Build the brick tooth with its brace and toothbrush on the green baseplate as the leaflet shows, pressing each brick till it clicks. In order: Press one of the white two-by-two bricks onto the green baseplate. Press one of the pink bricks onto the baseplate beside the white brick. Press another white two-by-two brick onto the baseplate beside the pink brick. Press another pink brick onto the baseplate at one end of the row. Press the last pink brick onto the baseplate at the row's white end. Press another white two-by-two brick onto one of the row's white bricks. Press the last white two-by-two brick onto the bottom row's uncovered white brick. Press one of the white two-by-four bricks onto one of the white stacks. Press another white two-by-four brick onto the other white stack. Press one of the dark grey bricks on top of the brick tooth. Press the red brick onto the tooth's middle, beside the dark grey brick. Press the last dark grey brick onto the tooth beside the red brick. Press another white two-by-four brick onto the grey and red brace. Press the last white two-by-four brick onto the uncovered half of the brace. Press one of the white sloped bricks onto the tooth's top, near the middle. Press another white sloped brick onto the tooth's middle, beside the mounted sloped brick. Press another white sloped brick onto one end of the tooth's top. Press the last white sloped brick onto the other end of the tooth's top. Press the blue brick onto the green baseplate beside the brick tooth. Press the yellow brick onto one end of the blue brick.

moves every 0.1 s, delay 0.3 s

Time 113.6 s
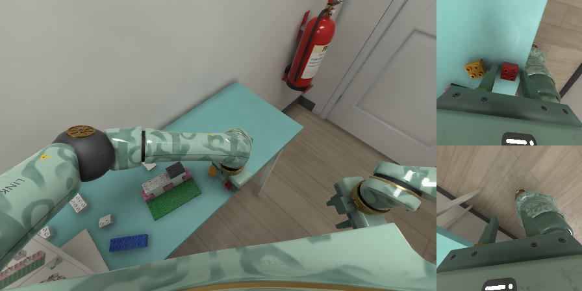C557 R579642282500600501512501401048e635546260 L509655309500600500566500424049e443575291 E491557

L500500500500500500460
L500499499500500500460
L500499499500500500490
L499497500500500500490
L496485500500500500490
L491471500500501500500
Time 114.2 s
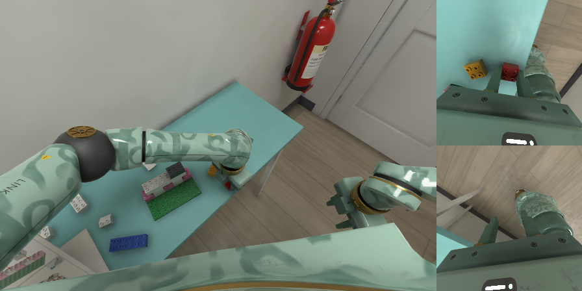C557 R579642282500600501512501401048e635546260 L509655309500600500565500424031e443575291 E491557

L477464499500502500500
L464463498500503500500
L455463499500504500500
L452466499499505501500
L450472498499505501500
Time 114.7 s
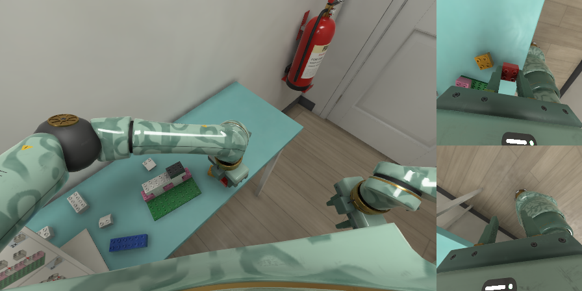C557 R579642282499600501512501401048e635546260 L502643309500600500564500423031e431566295 E491557

L449479498499505501500
L449489499499505500500
L450498499499505500500
L459504498500504501500
L467506498500503501500
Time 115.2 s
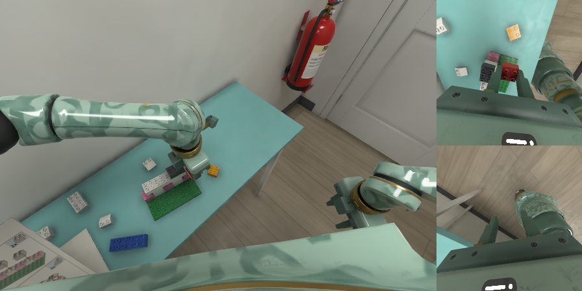C557 R579642282499600501512501401048e635546260 L477629308500600500557500418031e406556290 E491557

L478506499
L487506500
L494504500
hold
L500499500500501500500
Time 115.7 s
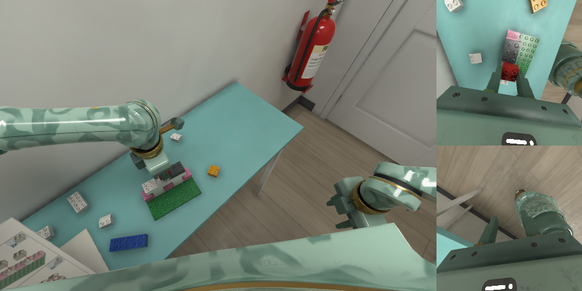C557 R579642282500600501512501401048e635546260 L460631308500600500553500415031e394557283 E491557

hold
hold
L500503499
L500506499
L500510500
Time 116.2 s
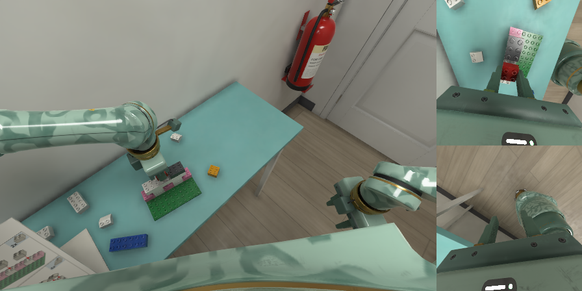C557 R579642282500600501512501401048e635546260 L459632308500600500552500415031e394557283 E491557

L500511501
L501510500
L501508500
L500506500
L500505499
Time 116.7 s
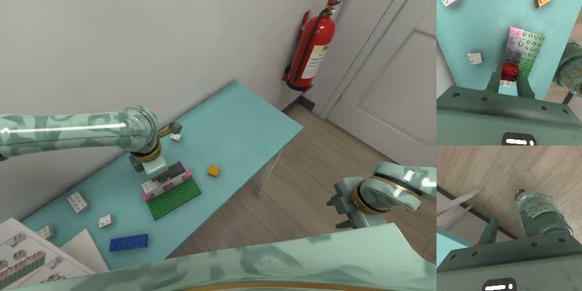C557 R579642282500600501512501401048e635546260 L459636308500600499552499415031e395560282 E491557

L500508499
L500512500
L499511500
hold
L499505499
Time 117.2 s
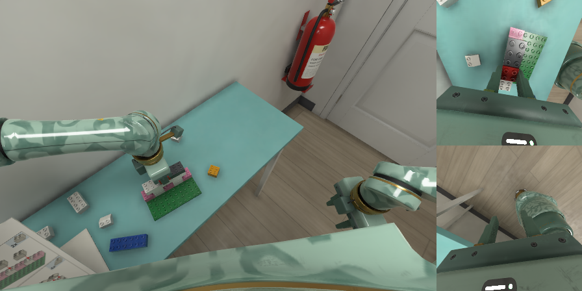C557 R579642282500600501512501401048e635546260 L460639308500600500552500415031e396562282 E491557

L499502499
L500501499
hold
hold
L500501500500500500518
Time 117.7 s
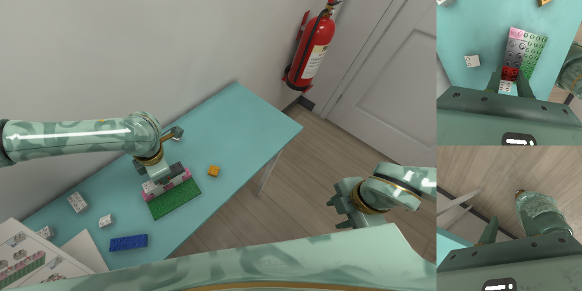C557 R579642282500600501512501401048e635546260 L460639308500600500552500415031e396562282 E491557

hold
hold
hold
L499491499
L500476499
L488469504
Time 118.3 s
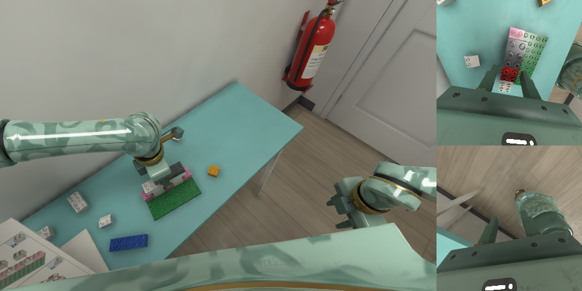C557 R579642282500600501512501401048e635546260 L460640308500600500552500415049e396562282 E491557

L468476512
L452492517
L448512518
L455523516
L469525511
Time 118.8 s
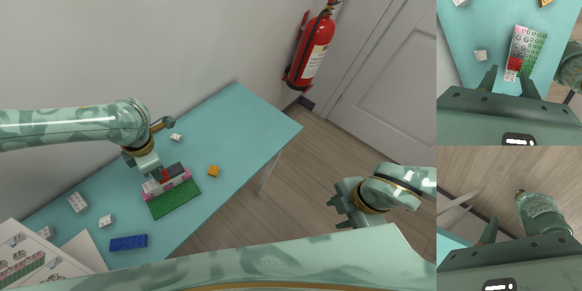C557 R579642282499600501512501401048e635546260 L451629311500600500552500415049e387554278 E491557

L482520506
L493510502
hold
hold
hold
